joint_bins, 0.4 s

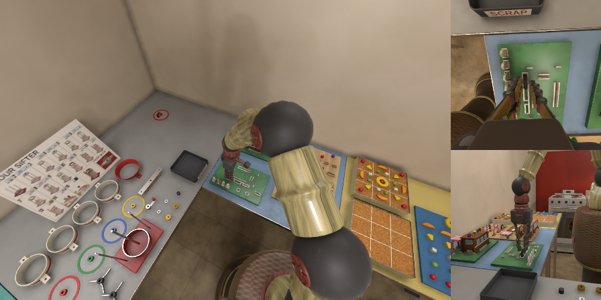R joints -30 25 31 93 0 31 -45, 514 279 64, 0 0 -100, 97 -25 0, 18. Torso joints 273. Base. Camera 51 212 934, 57 12 -81, 21 -98 0

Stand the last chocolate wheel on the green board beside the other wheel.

147 111 123 137 128 142 108 42 128 128 128 128
